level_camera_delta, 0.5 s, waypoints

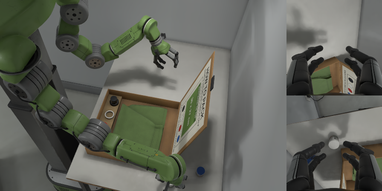R 117 1145 404, 7 98 18, -93 0 37, 47, tips 18 -32 146, 18 31 147, -18 31 146, -18 -32 147. L 133 1029 969, 46 88 -11, 83 -47 -31, 59, tips 19 38 147, 18 -37 146, -18 -37 147, -18 37 147. Base. Camera 1220, 0 80 60, 100 0 0

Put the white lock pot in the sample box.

R501523502500500500488t500506500i500492499m500492499r500508499 L500500500500500500499i500500500m500499500r500500500 B500500500
